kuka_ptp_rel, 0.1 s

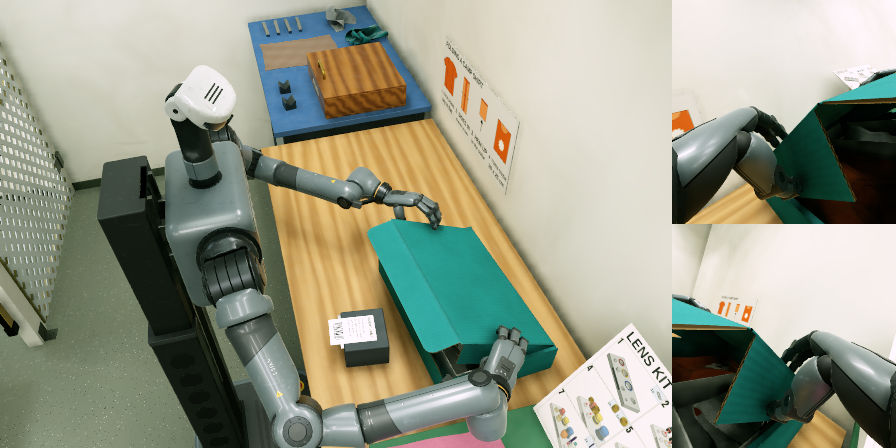R joints 8 49 1 86 119 -55 -52, 593 -318 145, 25 65 -72, 70 39 60, 55, tips 15 10 123, 27 82 125, 6 81 125, -15 78 121. L joints 8 47 -34 115 41 -13 22, 569 87 145, 34 -60 -72, -74 30 -60, 59, tips 17 -9 123, 27 -84 125, 6 -84 124, -16 -84 121. Torso joints 696. Base. Camera 150 -935 1214, 12 71 -69, 97 -23 -6

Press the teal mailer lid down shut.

R: GRIP(51.8)
L: GRIP(55.5)
